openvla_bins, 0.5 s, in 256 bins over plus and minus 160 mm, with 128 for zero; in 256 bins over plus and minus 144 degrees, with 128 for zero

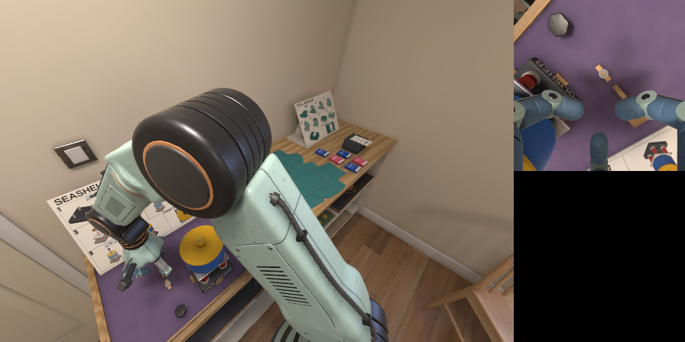R -293 283 566, 2 77 64, -88 -29 38, 33, tips 0 -25 133, 21 12 132, -22 12 132. Base. Camera 1571, 0 -77 -64

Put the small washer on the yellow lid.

124 181 169 128 140 138 60 128 128 128 128 128 128 128 128 128 128 128 128
